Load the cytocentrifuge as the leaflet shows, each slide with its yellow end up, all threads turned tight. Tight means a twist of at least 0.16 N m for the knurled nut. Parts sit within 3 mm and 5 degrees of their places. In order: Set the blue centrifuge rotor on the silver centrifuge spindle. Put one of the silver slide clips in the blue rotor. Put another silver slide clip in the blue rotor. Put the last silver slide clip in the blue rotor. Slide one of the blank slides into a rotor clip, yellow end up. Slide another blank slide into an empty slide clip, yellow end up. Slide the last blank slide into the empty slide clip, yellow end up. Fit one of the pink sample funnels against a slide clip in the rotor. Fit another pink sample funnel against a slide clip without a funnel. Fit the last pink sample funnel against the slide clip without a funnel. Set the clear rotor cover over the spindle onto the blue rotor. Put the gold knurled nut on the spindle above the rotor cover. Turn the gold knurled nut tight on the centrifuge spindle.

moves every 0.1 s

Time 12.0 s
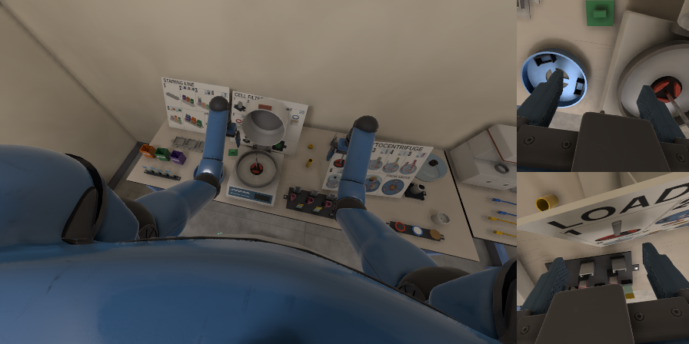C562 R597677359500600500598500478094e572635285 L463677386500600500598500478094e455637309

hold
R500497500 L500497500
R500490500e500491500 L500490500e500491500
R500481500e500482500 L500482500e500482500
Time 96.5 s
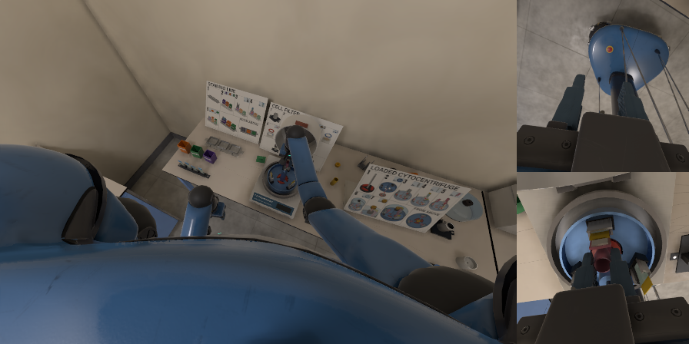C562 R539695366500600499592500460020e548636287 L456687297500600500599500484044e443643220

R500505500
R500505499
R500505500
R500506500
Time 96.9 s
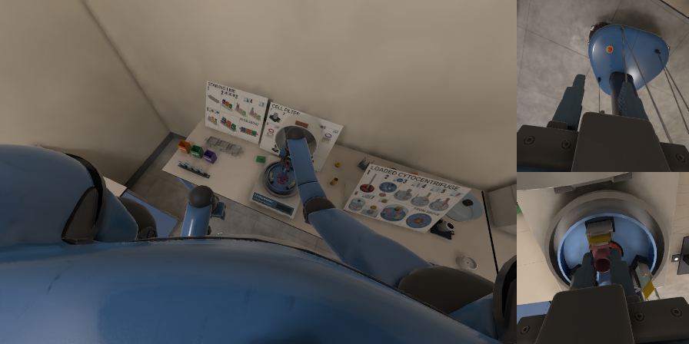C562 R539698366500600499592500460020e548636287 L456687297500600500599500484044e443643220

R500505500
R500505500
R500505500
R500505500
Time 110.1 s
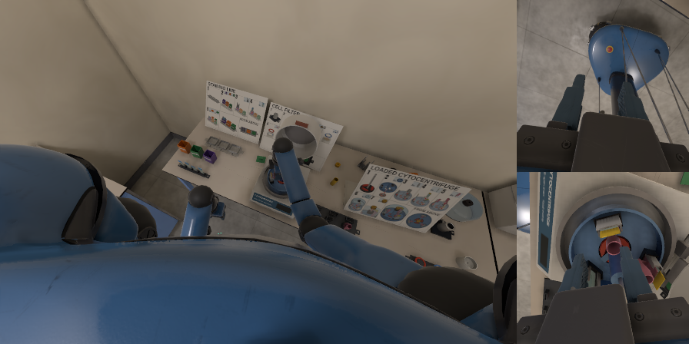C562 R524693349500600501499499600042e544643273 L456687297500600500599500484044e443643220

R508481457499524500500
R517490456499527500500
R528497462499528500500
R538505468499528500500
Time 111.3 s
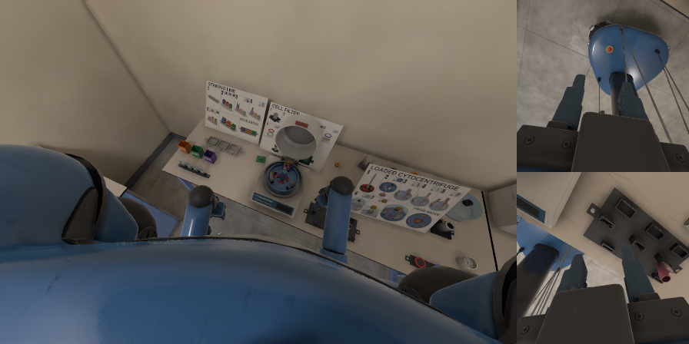C562 R576700309499600500595501531045e554652234 L456687297500600500599500484044e443643220

R549512476500527499500
R549512476500527499500
R549512476499528499500
R549512476499528499500
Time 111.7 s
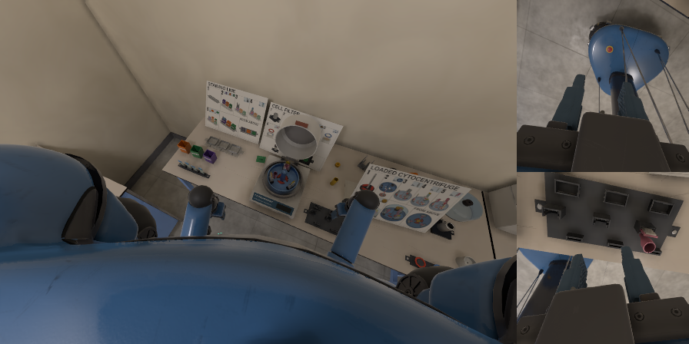C562 R597705298499600500599501489045e552652232 L456687297500600500599500484044e443643220

R548512476500527499500
R539514481500522499500
R527517487499515499500
R515515493499508499500
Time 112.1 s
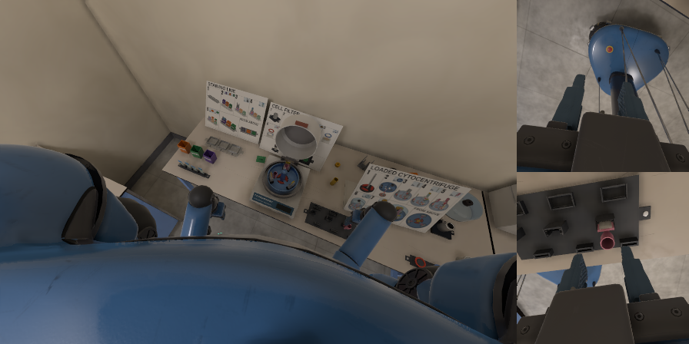C562 R611712290499600500592501461045e554652235 L456687297500600500599500484044e442643220

R506510498
R501505500
R500502500
hold
hold
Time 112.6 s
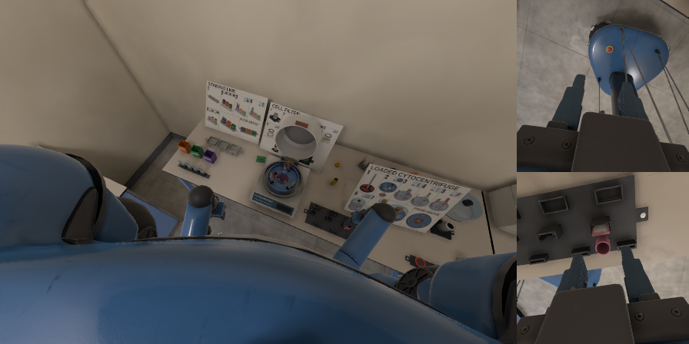C562 R612714290500600500592500460045e554652235 L456687297500600500599500484044e443643220

R500506500501500500496
R500514500501500500493
R500519499
R500520500500501500500
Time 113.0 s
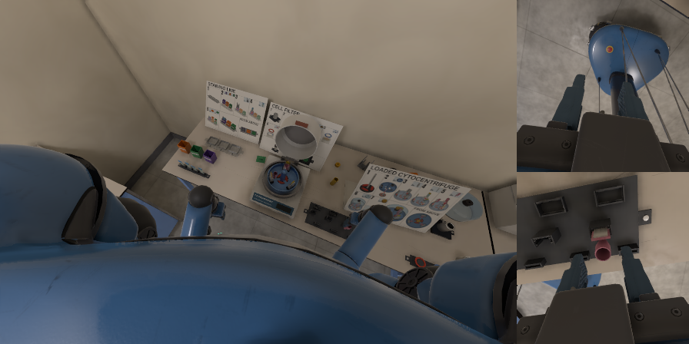C562 R612719290500600500592500460045e554652235 L456687297500600500599500484044e443643220

R500516500501501500500
R500510500501500500493
hold
R500501499500500500493
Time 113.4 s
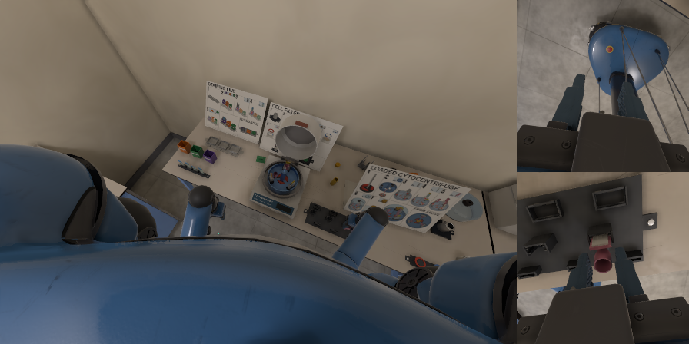C562 R612724290500600501592501460031e555652236 L456687297500600500599500484044e443643220

hold
R500500500500500500493
hold
R500499500500500500493
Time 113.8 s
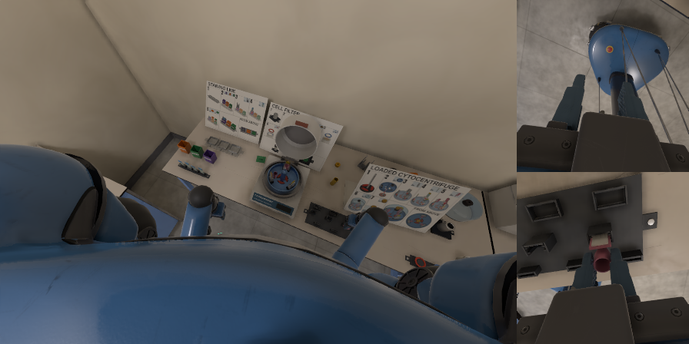C562 R612725290500600501592501460020e555652236 L456687297500600500599500484044e443643220

hold
R500499500500500500493
R500494500500500500504
R500486500
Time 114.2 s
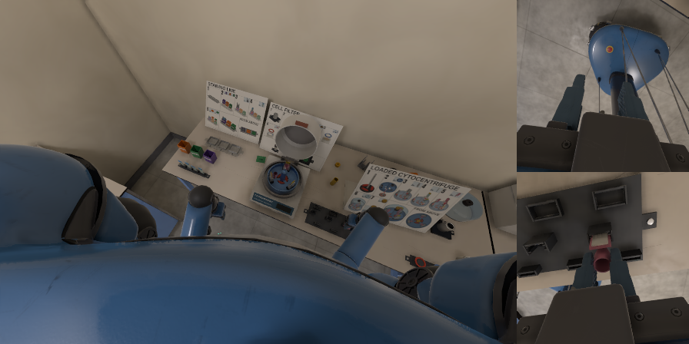C562 R612723290500600501592501460020e554652235 L456687297500600500599500484044e443643220

R499477500
R497470502500502500500
R488471509500510500500
R478477518500518500500
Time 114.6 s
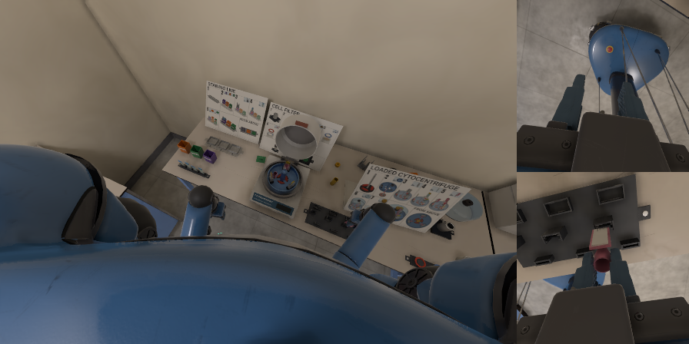C562 R610712291500600501589500454020e553652234 L456687297500600500599500484044e443643220

R470481524500525500500
R465483527500529501500
R463484528500529501500
R464484529500529501500
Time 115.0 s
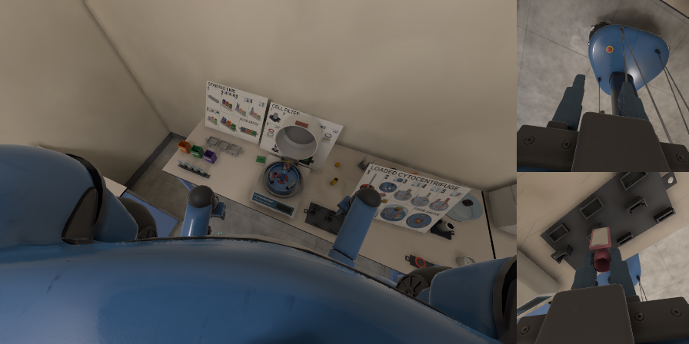C562 R596704303501600500563500422020e554652234 L456687297500600500599500484044e443643220

R464483529500530501500
R464484529501530501500
R464484529501530501500
R463483529500530501500
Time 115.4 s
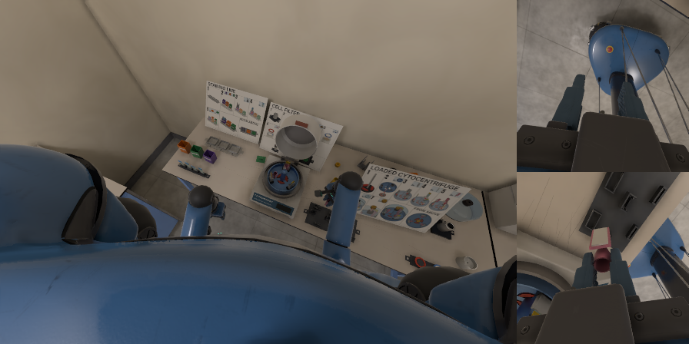C562 R580696316501600501522500402020e556652240 L456687297500600500599500484044e443643220

R463483529500530501500
R464484528500530501500
R464484528500530501500
R463484529501530501500
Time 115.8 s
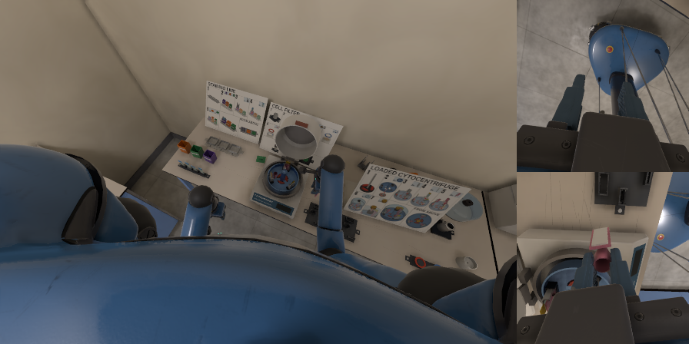C562 R564689328501600500476500403020e556651252 L456687297500600500599500484044e443643220

R464484529502530501500
R464483529502530501500
R465485528501530501500
R468489525500528501500
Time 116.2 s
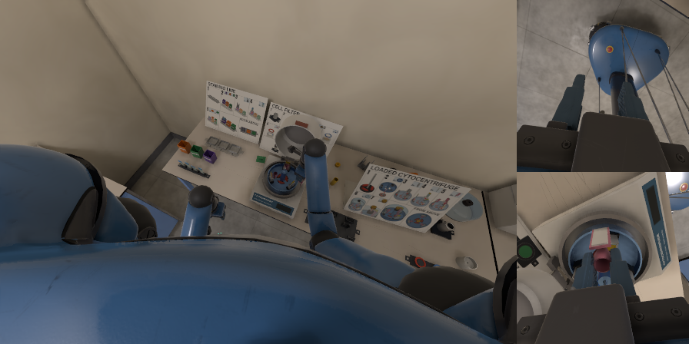C562 R548682341501600502435502424020e553647264 L456687297500600500599500484044e443643220

R476499518500521501500
R485509511499513500500
R492516505499506500500
R497518502
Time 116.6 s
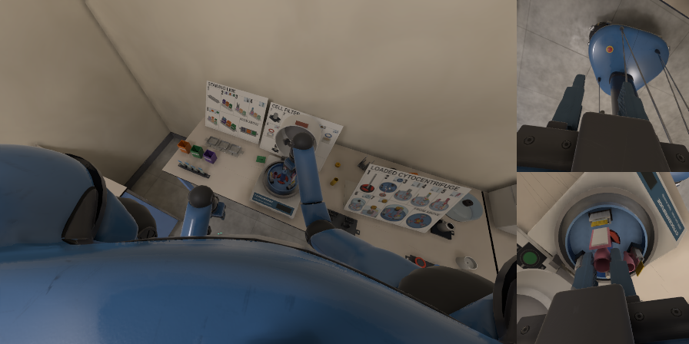C562 R540685347501600500420500441020e550645270 L456687297500600500599500484044e443643220

R500515501
R500509500
R500504500
hold
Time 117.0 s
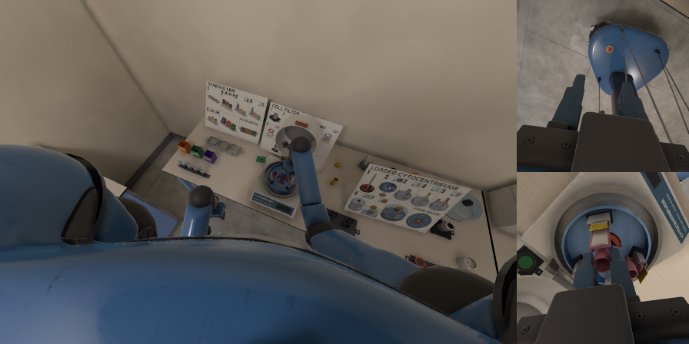C562 R540690348500600500420500441020e550646270 L456687297500600500599500484044e443643220

hold
hold
R501501499
R502502497500499500500
R502504497500499499500
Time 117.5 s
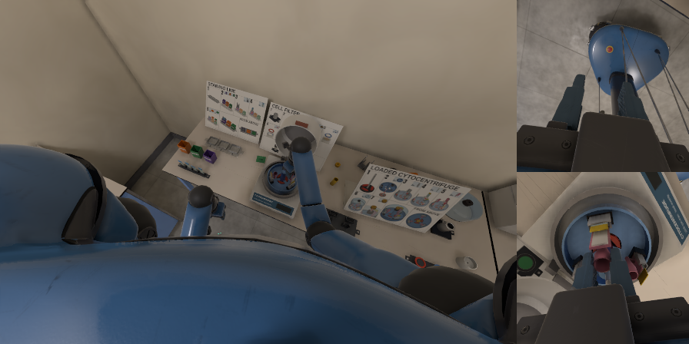C562 R540690347500600500420500440020e550646269 L456687297500600500599500484044e443643220

R501505499
R500505500
R500505500
R500505500
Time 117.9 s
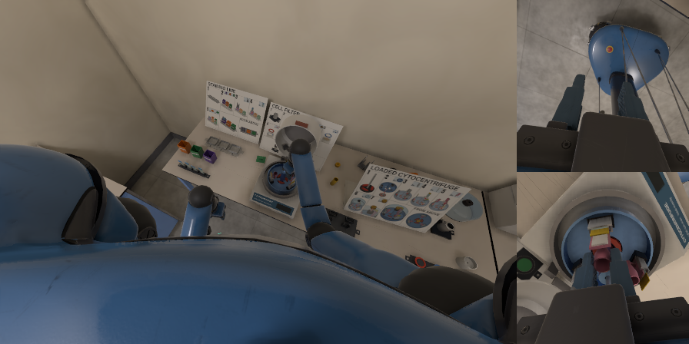C562 R541693347501600500420501440020e550646268 L456687297500600500599500484044e443643220

R500505499
R500505499
R500505500
R500505500
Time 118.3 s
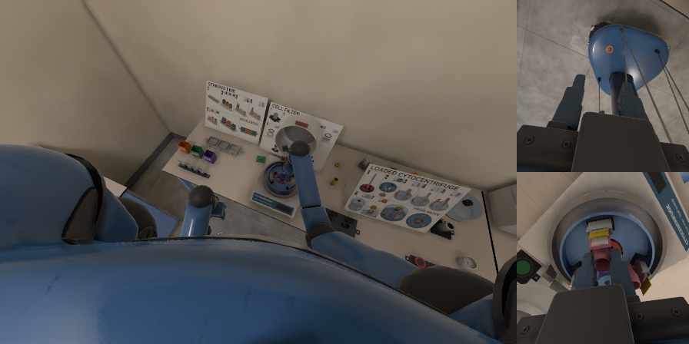C562 R541695347501600500420501440020e550646268 L456687297500600500599500484044e443643220

R500505500
R500506500
R500506500
R500505500
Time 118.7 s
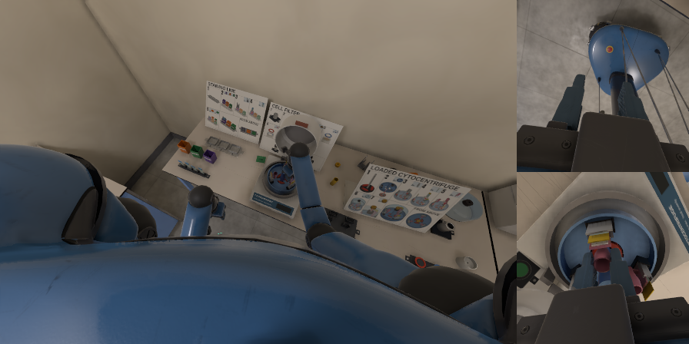C562 R541698347501600500420501440020e550646268 L456687297500600500599500484044e443643220

R500504500
R500505500
R500506500
R500505500
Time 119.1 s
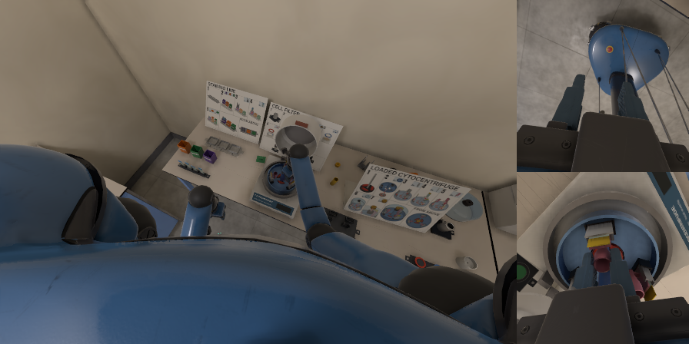C562 R541700347501600500420501440020e550646268 L456687297500600500599500484044e443643220

R500505500
R500505500
R500505500
R500505499
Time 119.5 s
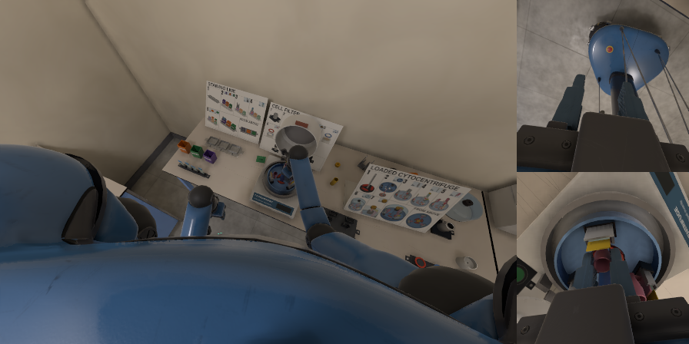C562 R541703347501600500420501440020e550646267 L456687297500600500599500484044e443643220

R500504499
R500502500
R500500500
hold
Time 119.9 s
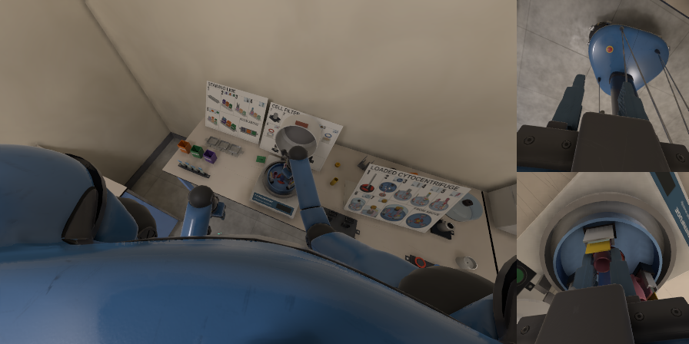C562 R541703347501600500420501440020e550646268 L456687297500600500599500484044e443643220

hold
hold
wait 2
R500500500500500500510
hold
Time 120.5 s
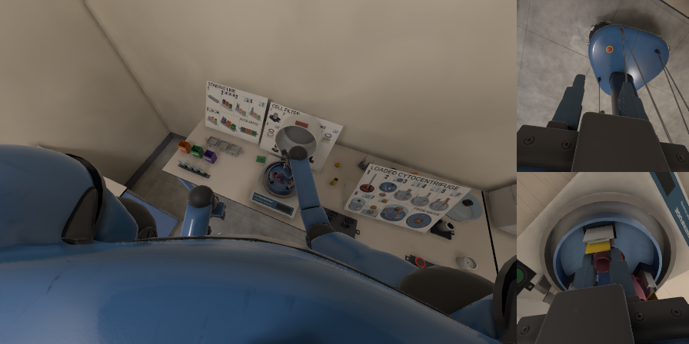C562 R541703347501600500420501440020e550646267 L456687297500600500599500484044e443643220

hold
hold
hold
hold
R501496500
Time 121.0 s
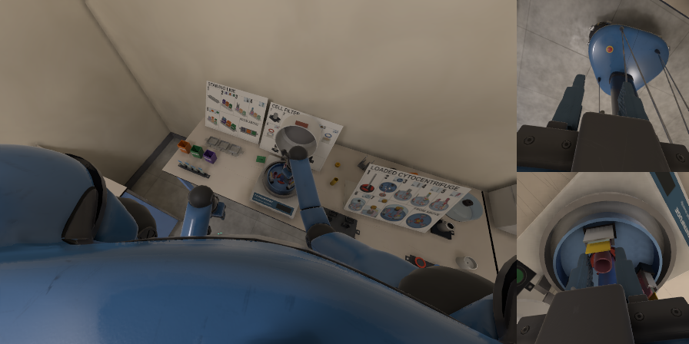C562 R541703347501600500420501440030e550646267 L456687297500600500599500484044e443643220

R501490500
R501483497500499500500
R502477493500497500500
R504478486500491500500
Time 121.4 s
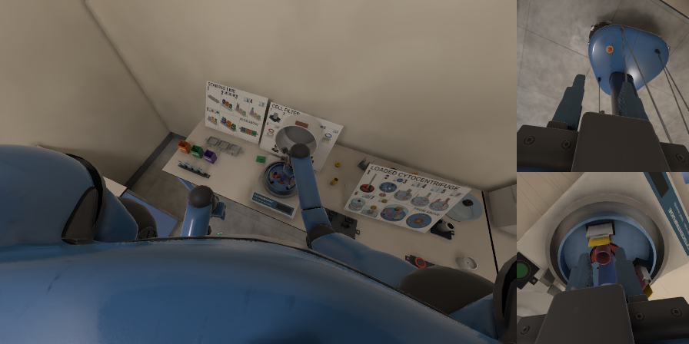C562 R541696345501600500421501438030e551647266 L456687297500600500599500484044e443643220

R507484479500481500500
R509491474500474500500
R510496470499472500500
R511497468499472500500
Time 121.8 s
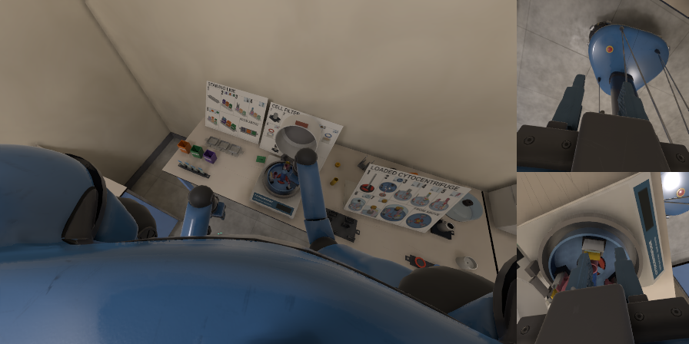C562 R545691334501600501448501415030e552650256 L456687297500600500599500484044e443643220

R511498468499472500500
R511498468499472500500
R511498468500472500500
R511498468500472500500
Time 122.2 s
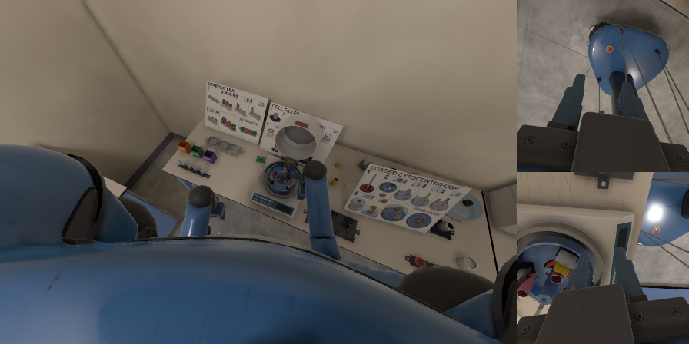C562 R550690320500600501489501401030e554652242 L456687297500600500599500484044e443643220

R510498468499472500500
R511498468499472500500
R511498468499472500500
R511498468499472500500
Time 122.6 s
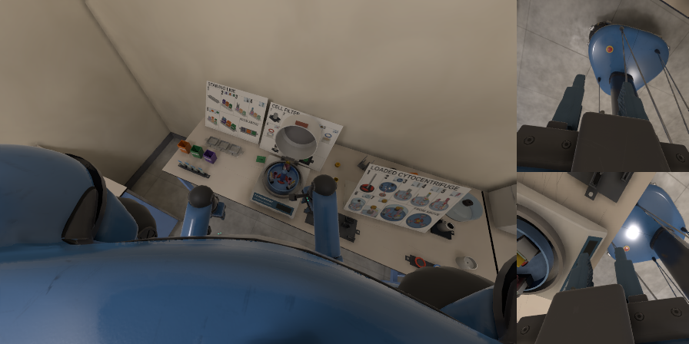C562 R554689305500600500532501405030e554652228 L456687297500600500599500484044e443643220

R511498468500472500500
R511497468500472500500
R510497468499472499500
R511498468499472499500
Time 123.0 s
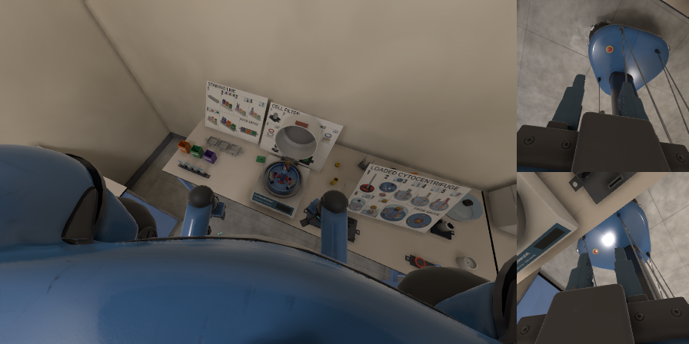C562 R559688291500600500569500427030e553650214 L456687297500600500599500484044e443643220

R511498468500473500500
R510498469500474500500
R509498472499475499500
R508498477499479499500
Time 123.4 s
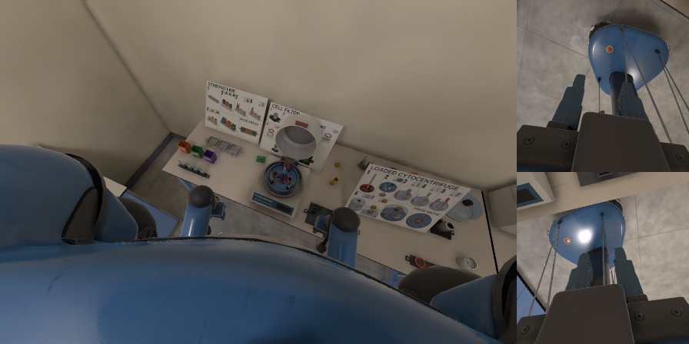C562 R563687277500600500592500460030e547645201 L456687297500600500599500484044e443643220

R506499485500486500500
R503500492500493500500
hold
hold
